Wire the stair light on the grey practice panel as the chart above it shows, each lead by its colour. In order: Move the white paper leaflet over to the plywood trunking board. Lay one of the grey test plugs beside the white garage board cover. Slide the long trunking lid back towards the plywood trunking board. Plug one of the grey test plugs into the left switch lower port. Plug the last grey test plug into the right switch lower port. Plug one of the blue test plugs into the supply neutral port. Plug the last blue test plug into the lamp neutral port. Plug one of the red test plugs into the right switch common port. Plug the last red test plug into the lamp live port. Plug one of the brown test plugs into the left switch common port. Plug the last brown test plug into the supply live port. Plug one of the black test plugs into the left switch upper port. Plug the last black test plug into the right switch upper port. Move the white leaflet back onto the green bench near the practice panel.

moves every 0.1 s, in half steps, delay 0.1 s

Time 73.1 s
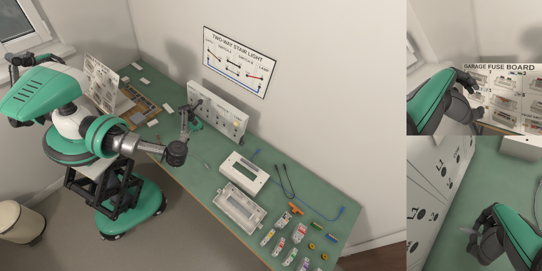C554 R501773472497580560560549437001t518534606i519556608m506545563r490543556l478542551e476710377 L298700518550586511486520403036t515479624i524428626m506429626r490460566l479461559e247736452

R506502507
hold
hold
R509498510502500499500e502494508
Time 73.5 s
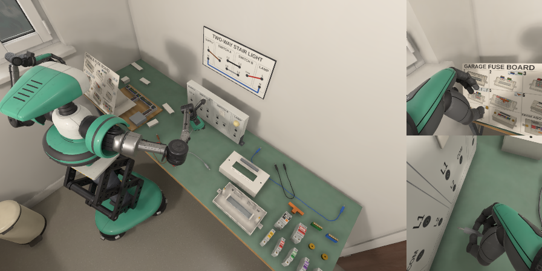C554 R503773473498580560560549437001t518534606i519556608m506545563r490543556l478542551e476710378 L298700518550586511486520403036t515479624i524428626m506429626r490460566l479461559e247736452

R518500522
R524502527504500499500
R521502523
R517500516
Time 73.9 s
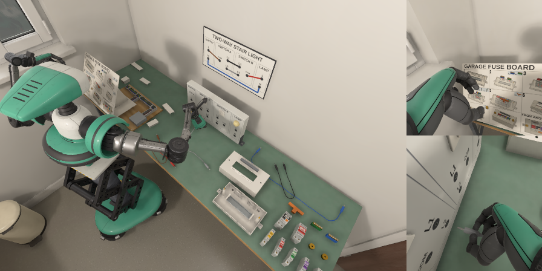C554 R506774478498579562560550438001t518534606i519556608m506545563r490543556l478542551e476711382 L298700519550586511486520403036t515479624i524428626m506429626r490460566l479461559e247736452

R511498511
R508498508
R508498508
R506500507
